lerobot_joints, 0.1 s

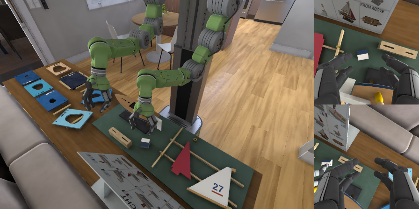R joints -12 8 62 38 150 98 -139, 675 -66 972, 43 10 -90, 49 -86 14, 37, tips 18 -26 147, 18 27 147, -18 26 146, -18 -26 146. L joints -14 9 17 84 29 -115 156, 574 110 852, 30 8 -95, 26 -96 0, 69, tips 18 43 146, 18 -42 147, -18 -42 147, -18 42 147. Torso joints 742. Base. Camera 878 447 1452, -56 -45 -70, -62 79 -1
{"right_j1.pos": -12.5, "right_j2.pos": 8.4, "right_j3.pos": 62.1, "right_j4.pos": 37.5, "right_j5.pos": 150.2, "right_j6.pos": 98.2, "right_j7.pos": -138.9, "right_grip.pos": 29, "right_thumb_x.pos": 18.3, "right_thumb_y.pos": -26.0, "right_thumb_z.pos": 146.7, "right_index_x.pos": 18.4, "right_index_y.pos": 26.6, "right_index_z.pos": 147.1, "right_middle_x.pos": -18.4, "right_middle_y.pos": 25.8, "right_middle_z.pos": 146.4, "right_ring_x.pos": -18.4, "right_ring_y.pos": -26.1, "right_ring_z.pos": 146.5, "left_j1.pos": -14.4, "left_j2.pos": 8.7, "left_j3.pos": 17.1, "left_j4.pos": 83.6, "left_j5.pos": 29.3, "left_j6.pos": -114.5, "left_j7.pos": 155.8, "left_grip.pos": 55, "left_thumb_x.pos": 18.4, "left_thumb_y.pos": 42.7, "left_thumb_z.pos": 146.2, "left_index_x.pos": 18.4, "left_index_y.pos": -42.3, "left_index_z.pos": 146.7, "left_middle_x.pos": -18.4, "left_middle_y.pos": -42.1, "left_middle_z.pos": 146.6, "left_ring_x.pos": -18.4, "left_ring_y.pos": 41.8, "left_ring_z.pos": 146.7, "t1.pos": 741.6, "forward.pos": 0.0, "left.pos": 0.0, "turn_left.pos": 0.0}

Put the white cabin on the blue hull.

{"right_j1.pos": -12.5, "right_j2.pos": 8.3, "right_j3.pos": 62.2, "right_j4.pos": 37.5, "right_j5.pos": 150.2, "right_j6.pos": 98.2, "right_j7.pos": -138.9, "right_grip.pos": 29, "right_thumb_x.pos": 18.3, "right_thumb_y.pos": -26.0, "right_thumb_z.pos": 146.7, "right_index_x.pos": 18.4, "right_index_y.pos": 27.0, "right_index_z.pos": 147.0, "right_middle_x.pos": -18.4, "right_middle_y.pos": 25.6, "right_middle_z.pos": 147.0, "right_ring_x.pos": -18.4, "right_ring_y.pos": -26.2, "right_ring_z.pos": 146.4, "left_j1.pos": -12.5, "left_j2.pos": 13.1, "left_j3.pos": 14.1, "left_j4.pos": 76.7, "left_j5.pos": 26.1, "left_j6.pos": -109.6, "left_j7.pos": 159.4, "left_grip.pos": 55, "left_thumb_x.pos": 18.4, "left_thumb_y.pos": 43.3, "left_thumb_z.pos": 146.2, "left_index_x.pos": 18.4, "left_index_y.pos": -41.9, "left_index_z.pos": 146.7, "left_middle_x.pos": -18.4, "left_middle_y.pos": -42.2, "left_middle_z.pos": 146.5, "left_ring_x.pos": -18.4, "left_ring_y.pos": 41.6, "left_ring_z.pos": 146.3, "t1.pos": 741.6, "forward.pos": 0.0, "left.pos": 0.0, "turn_left.pos": 0.0}
